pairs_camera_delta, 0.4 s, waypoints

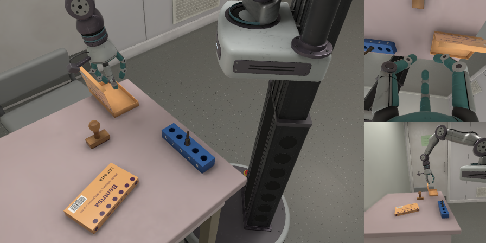R -187 -114 867, 17 67 72, -27 -67 69, 36, tips 0 -25 123, 21 12 123, -21 12 123. Camera 1563, 0 -71 -70

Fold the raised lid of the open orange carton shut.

position x=-82 y=-41 z=+46 rotation rx=-2.5 ry=-7.7 rz=+18.7 grip=+9 thumb thumb_x=+0 thumb_y=-3 thumb_z=+0 index index_x=+4 index_y=+2 index_z=+0 middle middle_x=-4 middle_y=+3 middle_z=+0
